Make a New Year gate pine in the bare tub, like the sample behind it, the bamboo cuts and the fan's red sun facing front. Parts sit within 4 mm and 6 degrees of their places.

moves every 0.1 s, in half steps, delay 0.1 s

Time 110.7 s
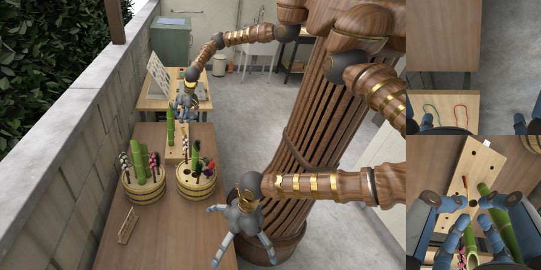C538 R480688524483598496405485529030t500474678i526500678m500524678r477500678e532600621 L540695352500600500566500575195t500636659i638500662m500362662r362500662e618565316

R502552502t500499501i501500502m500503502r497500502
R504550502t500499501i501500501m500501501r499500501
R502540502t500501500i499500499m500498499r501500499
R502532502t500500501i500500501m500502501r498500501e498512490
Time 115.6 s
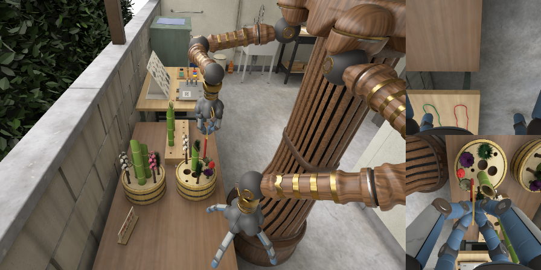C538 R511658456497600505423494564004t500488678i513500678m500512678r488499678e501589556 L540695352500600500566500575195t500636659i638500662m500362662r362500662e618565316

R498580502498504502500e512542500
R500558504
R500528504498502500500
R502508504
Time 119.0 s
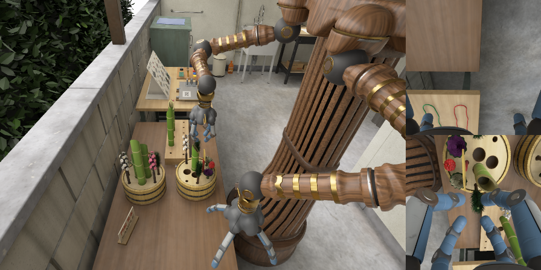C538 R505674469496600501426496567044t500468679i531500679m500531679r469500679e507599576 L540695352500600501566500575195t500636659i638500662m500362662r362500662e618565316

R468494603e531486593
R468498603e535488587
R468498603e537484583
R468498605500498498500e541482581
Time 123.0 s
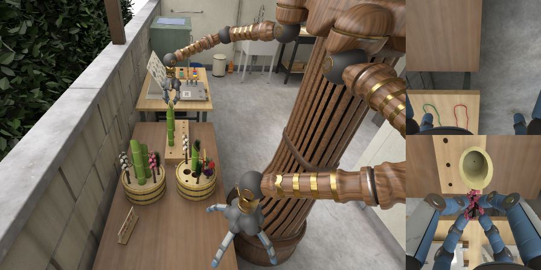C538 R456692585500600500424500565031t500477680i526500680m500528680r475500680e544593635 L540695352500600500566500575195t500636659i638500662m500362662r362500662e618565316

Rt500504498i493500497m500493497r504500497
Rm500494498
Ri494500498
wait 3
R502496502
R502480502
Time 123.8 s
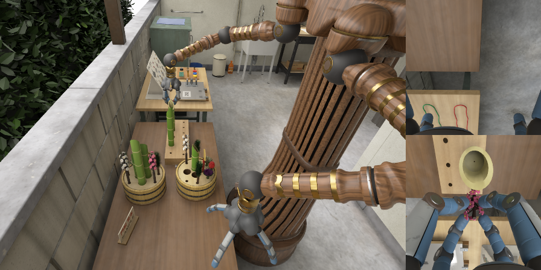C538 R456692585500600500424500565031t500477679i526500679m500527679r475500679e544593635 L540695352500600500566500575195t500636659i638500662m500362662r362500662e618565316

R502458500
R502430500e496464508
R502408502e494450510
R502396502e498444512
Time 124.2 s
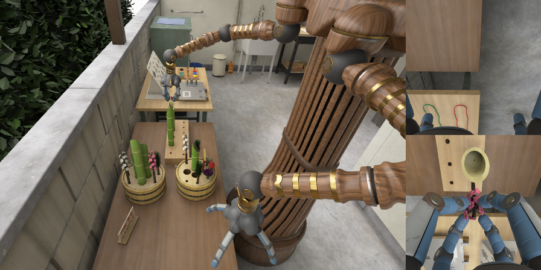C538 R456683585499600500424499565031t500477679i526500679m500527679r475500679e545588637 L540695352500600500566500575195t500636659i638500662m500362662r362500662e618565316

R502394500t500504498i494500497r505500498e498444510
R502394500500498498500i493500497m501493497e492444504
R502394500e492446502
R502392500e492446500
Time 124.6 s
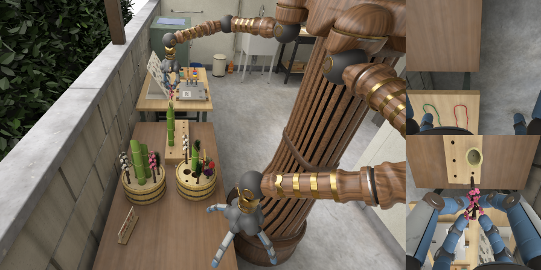C538 R456660585499600500424499565031t500477679i526500679m500527679r475500679e545576640 L540695352500600500566500575195t500636659i638500662m500362662r362500662e618565316

R504394496e494444500
R506396488500498500500e494446500
R511398478e492446494
R517400467500498498500e488446490
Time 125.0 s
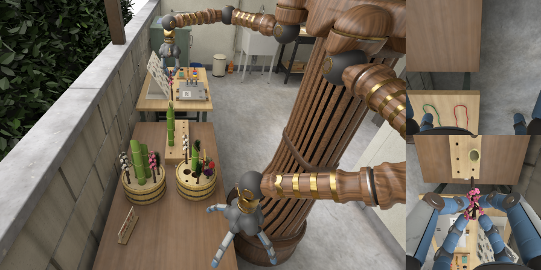C538 R457637584499600500423499564031t500477679i526500679m500527679r475500679e545563641 L540696352500600500566500575195t500636659i638500662m500362662r362500662e618566316

R522410453e486456488
R526422437500498500500e479462481
R533440423e475466477
R535454415498498498500e471470473
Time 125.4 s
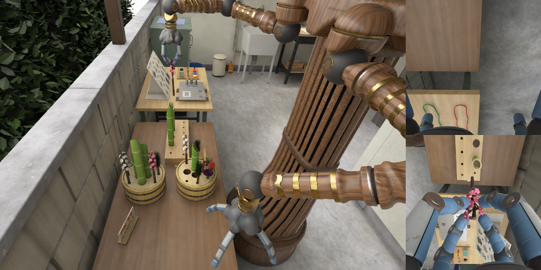C538 R461616573499600501422499563031t500477679i526500679m500527679r475500679e543552638 L540695352500600500566500575195t500636659i638500662m500362662r362500662e618565316

R537466409498498498500
R541480405
R541492403500498500500e459490463
R541498403e455490456
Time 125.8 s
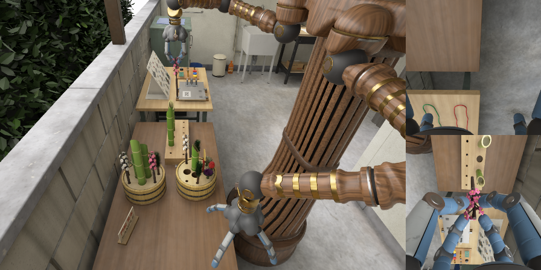C538 R469609553500600500422499562031t500477679i526500679m500527679r475500679e537547633 L540695352500600500566500575195t500636659i638500662m500362662r362500662e618566316

R541498403498498498500e454492452
R541500403e454496450
R539500403498498500500e452496444
R535498401498496500500e450496438
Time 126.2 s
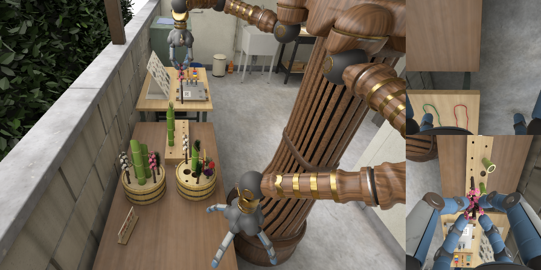C538 R478609531500600501421500561031t500477679i526500679m500527679r475500679e527544623 L540695352500600500566500575195t500636659i638500662m500362662r362500662e618565316

R531498401e448496430
R525500401498498500500e449498424
R521498399498498500500e449498416
R516498398e451500410
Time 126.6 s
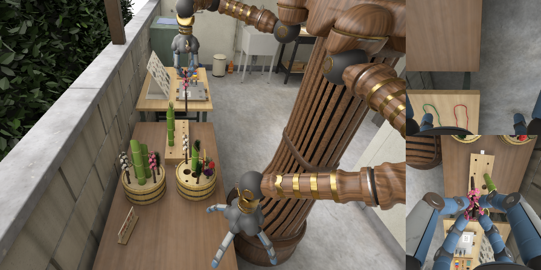C538 R484609511500600501420500560031t500477679i526500679m500527679r475500679e516542607 L540695352500600500566500575195t500636659i638500662m500362662r362500662e618565316

R512498398498498500500e455498406
R510498398e459500403
R509500398498498502500e465500405
R509502400e469504401
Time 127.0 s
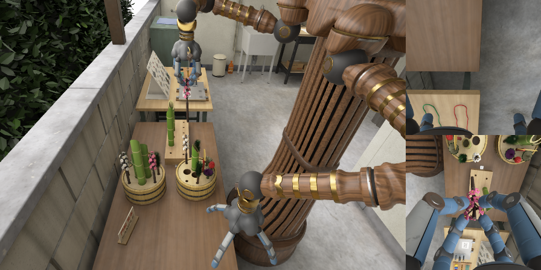C538 R486608484501600501419500559031t500477679i526500679m500527679r475500679e506541587 L540695352500600500566500575195t500636659i638500662m500362662r362500662e618565316

R507506400498498500500e473508399
R507518400498496500500e477514399
R507530404e481522401
R509546412e485532407
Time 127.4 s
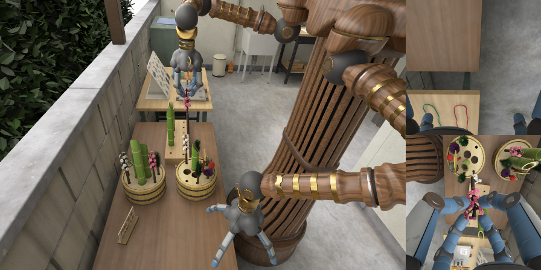C538 R488611461501600501418500557031t500477679i526500679m500527679r475500679e500542565 L540695352500600500566500575195t500636659i638500662m500362662r362500662e618565316

R507562424498498502500e491536422
R506580440
R506590454
R503598470498498502500e495560462
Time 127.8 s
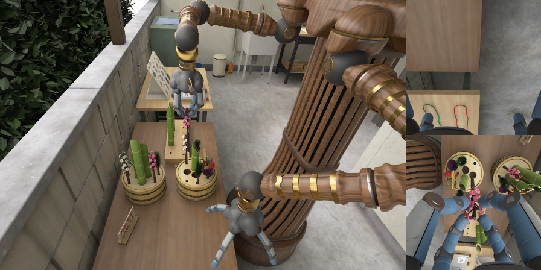C538 R489625443501600501417500556031t500477679i526500679m500527679r475500679e498550547 L540696352500600500566500575195t500636659i638500662m500362662r362500662e618566316

R503602484e499556474
R502604496e499556484
R502602502e500562488
R502580502e502550492
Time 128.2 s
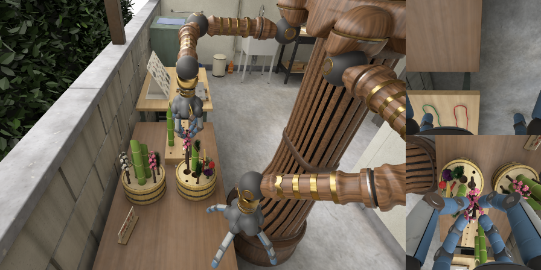C538 R489648438500600501417500555031t500477679i526500679m500527679r475500679e498562541 L540696352500600501566500575195t500636659i638500662m500362662r362500662e618566316

R504562504498498500500e502538494
R502530504
R502508502
R502496502
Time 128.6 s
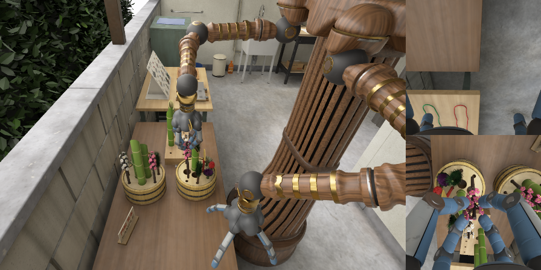C538 R489661438501600500416500555031t500477679i526500679m500527679r475500679e498570540 L540696352500600500566500575195t500636659i638500662m500362662r362500662e618565316

hold
hold
hold
R496504506
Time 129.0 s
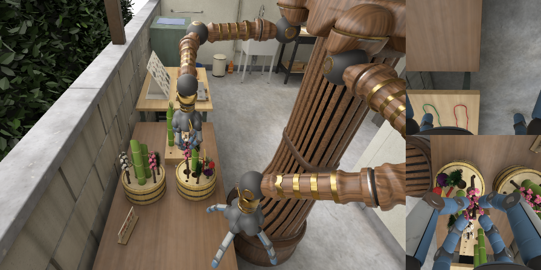C538 R489661438500600500416500555031t500477679i526500679m500527679r475500679e498570540 L540695352500600500566500575195t500636659i638500662m500362662r362500662e618565316

R490510506
R494516506
R500518504
R502520502
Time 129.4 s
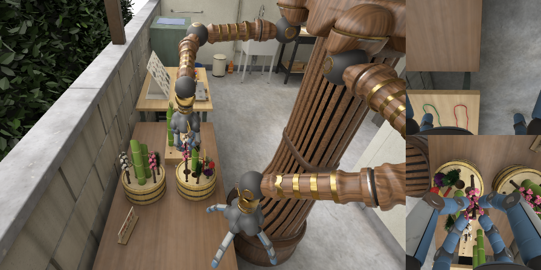C538 R487664438500600500416500555031t500477679i526500679m500527679r475500679e498572540 L540695352500600500566500575195t500636659i638500662m500362662r362500662e618565316

R504522502
R504530500500500502500
R502534498500500504500e503514484
R504534498498500504500
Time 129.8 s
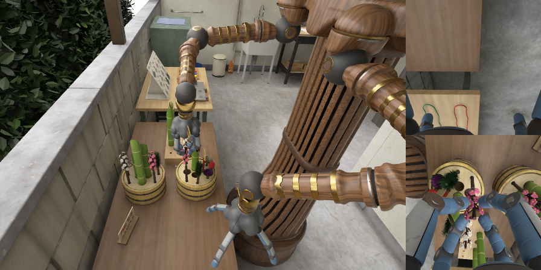C538 R488671438500600500416500555031t500477679i526500679m500527679r475500679e498575540 L540695352500600500566500575195t500636659i638500662m500362662r362500662e618565316

R504532498498500504500
R506524500
R506516502500500502500
hold
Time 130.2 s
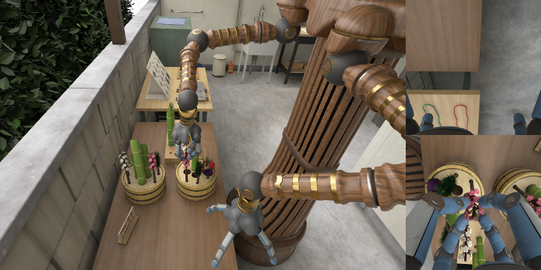C538 R488677437498600500416498555031t500477679i526500679m500527679r475500679e499579538 L540695352500600500566500575195t500636659i638500662m500362662r362500662e618565316

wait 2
Rt500502499i494500497m500494497r503500498
Rt500501500i498500499m500498499r501500500
Rt500499500i501500500m500501500r499500500
Rt500499500m500502500r499500500
Rt500498500i502500500m500502500r498500500
Rt500497500i503500500m500502500r497500500
Rt500494500i505500500m500505500r494500500
Rt500493500i506500500m500505500r494500500
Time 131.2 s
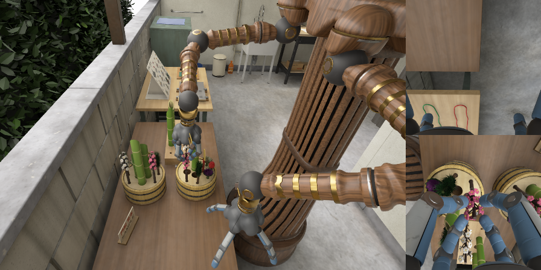C538 R488678437497600500416498555036t500474679i528500680m500529679r473500679e499579538 L540695352500600500566500575195t500636659i638500662m500362662r362500662e618565316

Rm500503500
Ri502500499
hold
hold
R502496502
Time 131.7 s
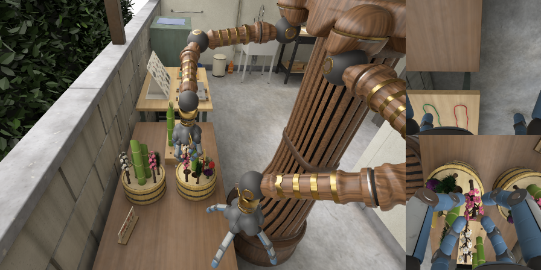C538 R488678437497600500416498555047t500467679i533500679m500533679r467500679e499579538 L540695352500600500566500575195t500636659i638500662m500362662r362500662e618565316

R502482502
R502462504
R502436506e496464506
R500420512500496500500e496452514
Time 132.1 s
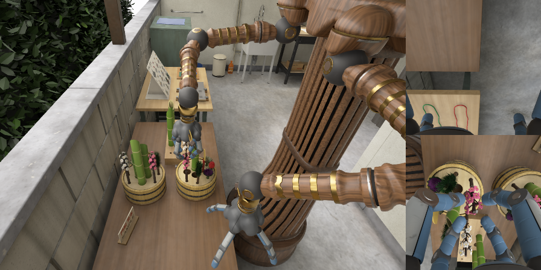C538 R488674437497600500416498555047t500467679i533500679m500533679r467500679e499577539 L540696352500600500566500575195t500636659i638500662m500362662r362500662e618565316

R495422536500492500500e495456536
R488434562498490498500e496466564
R481450585498488498500e499472584
R477464599498486498500e503478588
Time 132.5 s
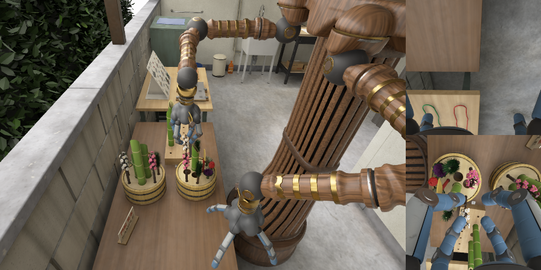C538 R487658445497600499414498551047t500467679i533500679m500533679r467500679e497567548 L540696352500600501566500575195t500636659i638500662m500362662r362500662e618565316

R476478603498486498500e509488592
R476484603498484498500e513492594
R476490605498482498500e519498591
R478498605498482496500e521500589
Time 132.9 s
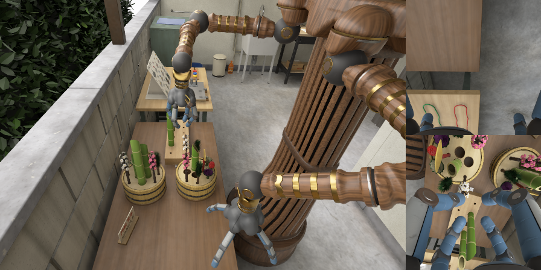C538 R480651469498600496408500538047t500467679i533500679m500533679r467500679e499563571 L540695352500600500566500575195t500636659i638500662m500362662r362500662e619565316

R476500605498482496500
R474498605498482498500
R476498605498482498500e533504579
R478500605498482498500e535496575
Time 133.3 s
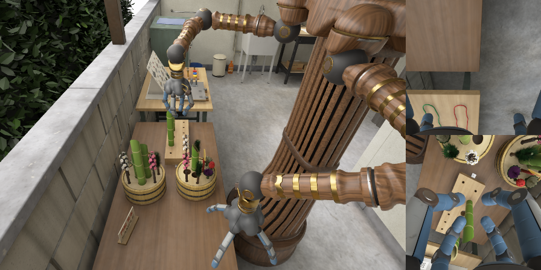C538 R475652490501600494404502527047t500467679i533500679m500533679r467500679e506564592 L540695352500600501566500575195t500636659i638500662m500362662r362500662e618565316

R476500607500480498500e536498567
R476498605500480496500e536504561
R476498605498482496500e538504559
R476500605498482498500e538500555
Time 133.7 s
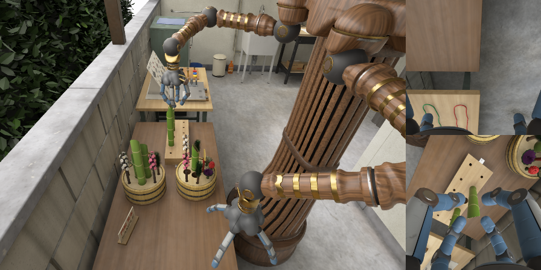C538 R469651516504600493401505510047t500467679i533500679m500533679r467500679e515563609 L540695352500600500566500575195t500636659i638500662m500362662r362500662e618565316

R474502605500482498500e536502549
R474504605500482498500e533506541
R476510603498482496500e531508537
R476516603500484496500
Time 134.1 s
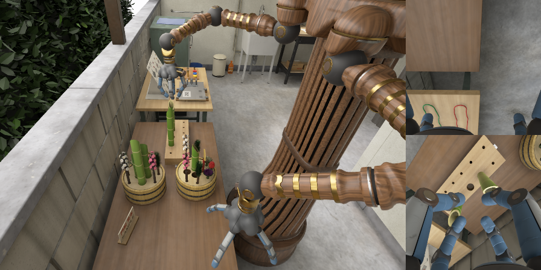C538 R463652539507599492400507495047t500467679i533500679m500533679r467500679e524564622 L540695352500600500566500575195t500636659i638500662m500362662r362500662e619566316

R479528599500486498500
R479544591500486500500e519524519
R483564573500488498500
R488580556500490498500
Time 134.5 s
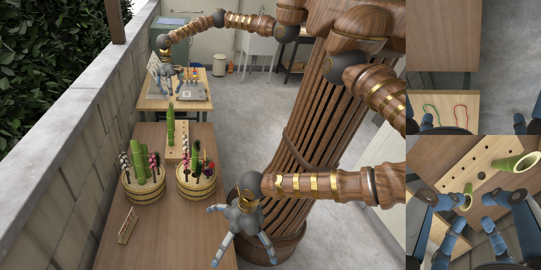C538 R458660560511599492402509484047t500467679i533500679m500533679r467500679e531568629 L540695352500600500566500575195t500636659i638500662m500362662r362500662e619566316

R495594530500492500500e496556490
R500598510e493552484
R502594500e491552480
R504582498502500502500e495548482
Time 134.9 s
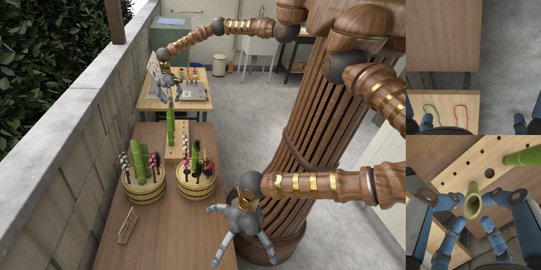C538 R457681565512599492403511479047t500467679i533500679m500533679r467500679e531579628 L540695352500600500566500575195t500636659i638500662m500362662r362500662e618565316

R504564500e495540484
R502546500e494528486
R502524500
R504506500
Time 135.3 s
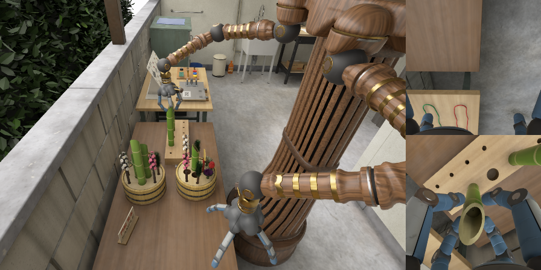C538 R457695565512599492403510479047t500467679i533500679m500533679r467500679e531588625 L540695352500600500566500575195t500636659i638500662m500362662r362500662e618565316

hold
hold
Rt500504500i498500501m500496500r503500500
Rt500506500i495500501m500494500r505500500
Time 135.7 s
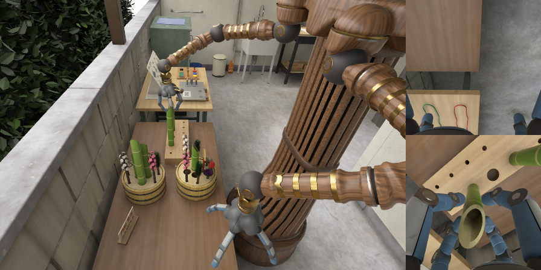C538 R457695565512599492403510479047t500467679i533500679m500533679r467500679e531588625 L540695352500600500566500575195t500636659i638500662m500362662r362500662e618565316

Rt500506500i495500500r505500500
Rt500506499i493500499m500494499r506500499
Rt500506499i493500499m500494499r506500499
Rt500501500m500499500r501500500
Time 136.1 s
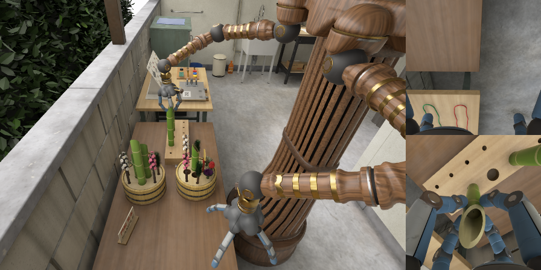C538 R457695565512599492403510479035t500473679i528500679m500528679r472500679e531588625 L540695352500600500566500575195t500636659i638500662m500362662r362500662e618565316

Rt500503498i496500498m500495497r504500498
R502500502t500508495i490500494m500488493r511500494
Rt500512494i485500492m500483492r517500492
Rt500509496i488500494m500487494r513500494
R502494500m500487494
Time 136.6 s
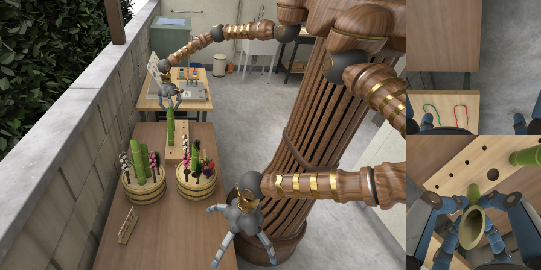C538 R457695565512599492403510479032t500475678i526500678m500527679r473500678e531588625 L540695352500600500566500575195t500636659i638500662m500362662r362500662e618565316

R502478500m500486494
R502456502t500509496r513500494
R502428502i488500494e500462510
R502406502500498500500t500510495i486500493m500485493r515500493e500448512
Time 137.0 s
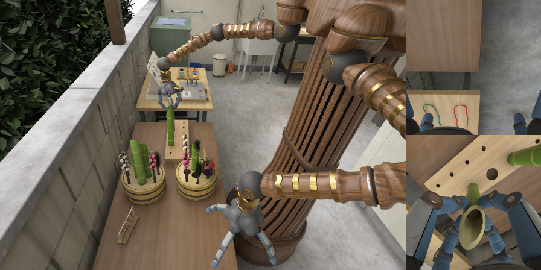C538 R457690565511599493403510479032t500475679i526500678m500527679r473500678e531586626 L540695352500600500566500575195t500636659i638500662m500362662r362500662e618565316

R502394502500494500500t500511494i485501492m500483491r516500492e498442510
R502392500500490498500t500512494i484501492m500482491r518500491e494442504
R502390500500488498500e498442504
R502390498498488498500i484500492e498446502
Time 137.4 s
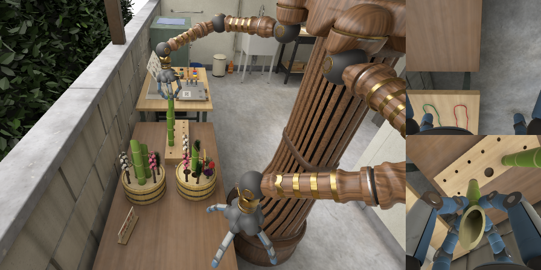C538 R457668565511599493404509475032t500475678i525500678m500527679r473500678e532573629 L540695352500600500566500575195t500636659i638500662m500362662r362500662e618566316

R504392494498486498500e496444500
R508396488500486498500e494442494
R515396476500486500500e494444492
R519402463500484500500e487452484
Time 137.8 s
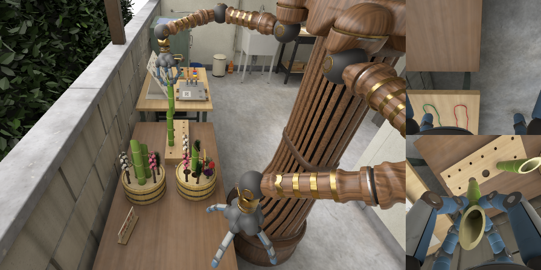C538 R458644563512599494407510465032t500475678i525500678m500527679r473500678e532559630 L540695352500600500566500575195t500636659i638500662m500362662r362500662e618565316

R526412447500482498500e483454477
R532424433500482498500e479462473
R539440421500482498500e475472469
R543456413500482500500e469478463
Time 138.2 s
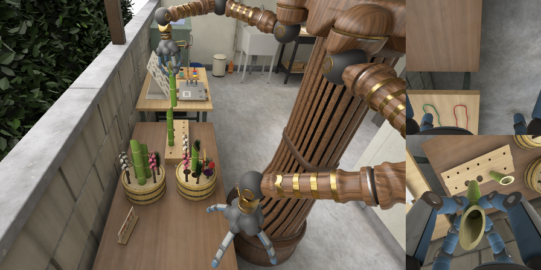C538 R463625552513599496412510453032t500475678i525500678m500527679r473500678e530549627 L540695352500600500566500575195t500636659i638500662m500362662r362500662e618566316

R545474408500480500500e465488459
R545484406498480498500e462492453
R547492406498480498500e462496451
R547496406498480500500e458500443
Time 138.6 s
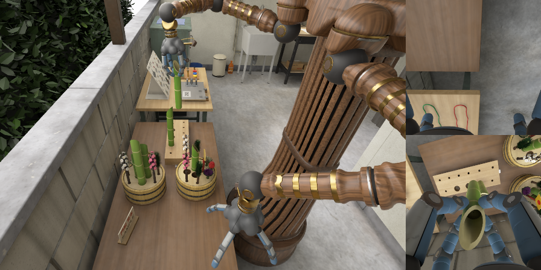C538 R471618534513599498419510442032t500475678i525500678m500527679r473500678e523544618 L540695352500600500566500575195t500636659i638500662m500362662r362500662e618565316

R547498406498480500500e458504441
R547498406500480498500e456502432
R549498406500480498500e457502426
R547498404498480500500e461502427
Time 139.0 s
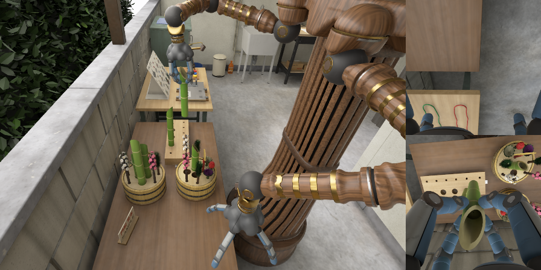C538 R481618512514599500429510430032t500475678i525500678m500527679r473500678e514543605 L540695352500600500566500575195t500636659i638500662m500362662r362500662e618565316

R547498406498480500500e463502423
R547498406498480500500e463506415
R547498406498480500500e467506415
R547498406498480500500e469508407
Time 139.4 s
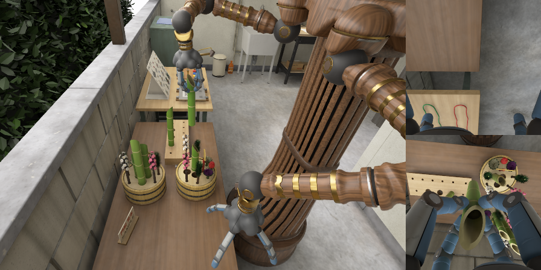C538 R491618490514599503441511420032t500475678i525500678m500527679r473500678e506543588 L540695352500600500566500575195t500636659i638500662m500362662r362500662e618565316

R547498406498480500500e473506403
R547498406498482500500e479502403
R543498405498482500500e483504399
R535498407498482500500e487508400
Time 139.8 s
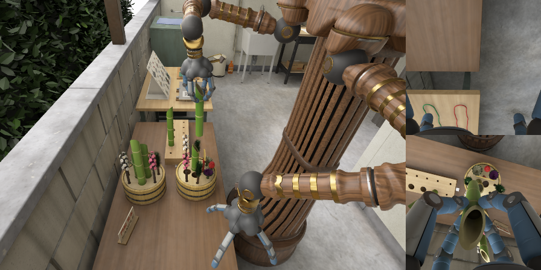C538 R503618466513599505455510411032t500475678i525500678m500527679r473500678e500543567 L540696352500600500566500575195t500636659i638500662m500362662r362500662e618565316

R517498425498486500500e493508416
R496502448500490502500
R477514475498490502500
R468534495498490500500
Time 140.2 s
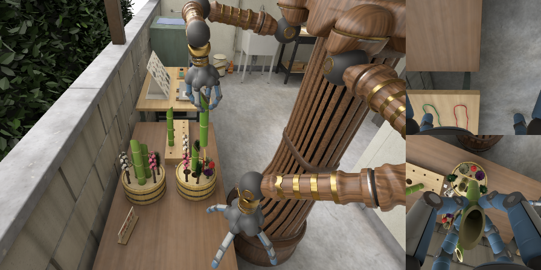C538 R506618448513599507465511407032t500475678i525500678m500527679r473500678e499544549 L540696352500600500566500575195t500636659i638500662m500362662r362500662e618565316

R472564503498490500500
R482590503498488502500e494552488
R492604502498486502500e496552488
R496604500500486500500e497558484
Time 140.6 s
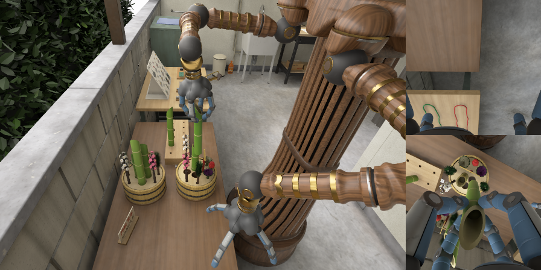C538 R500629447513599507472510404032t500475678i525500678m500527679r473500678e498553546 L540695352500600500566500575195t500636659i638500662m500362662r362500662e618565316

R500604502500486500500e499562484
R500600504498488502500e501558484
R502586504498492502500e502552492
R502558504498494502500e502534490
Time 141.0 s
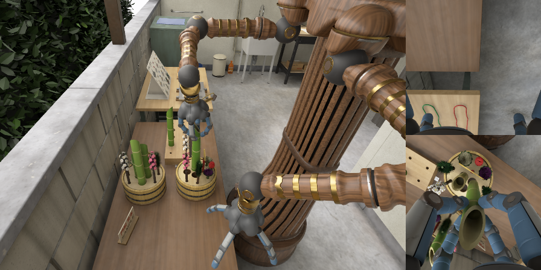C538 R499656447512599509484511402032t500475678i525500678m500527679r473500678e497566544 L540696352500600501566500575195t500636659i638500662m500362662r362500662e618566316

R504532504e500516488
Re500506494
hold
hold
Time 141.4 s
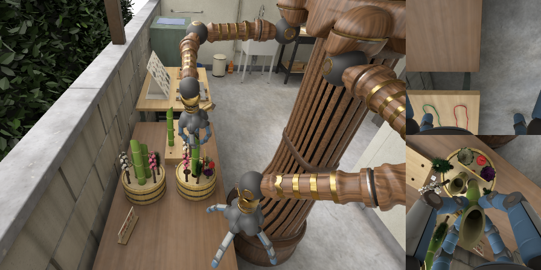C538 R499664447511599508487510401032t500475678i525500678m500527679r473500678e498571543 L540696352500600500566500575195t500636659i638500662m500362662r362500662e618566316

hold
hold
R498504506
R498512510
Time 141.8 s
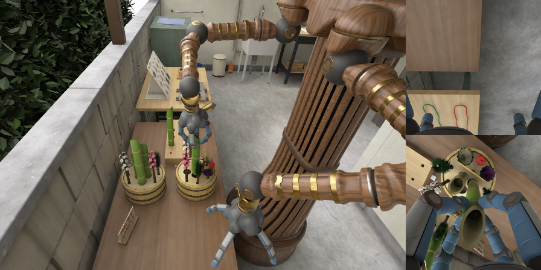C538 R499664447511599508486510401032t500475678i525500678m500527679r473500678e498570543 L540695352500600500566500575195t500636659i638500662m500362662r362500662e618565316

R500516508
R502518504
R502520502
R504522502
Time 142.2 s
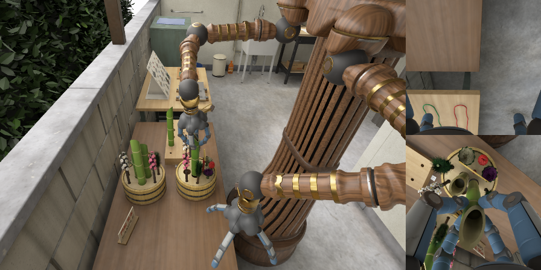C538 R498668448511599508486510401032t500475678i525500678m500527679r473500678e498573544 L540695352500600500566500575195t500636659i638500662m500362662r362500662e618565316

R506528504
R506534506498500502500e502518496
R508536508498500504500e502516498
R508532508498500504500e502516500
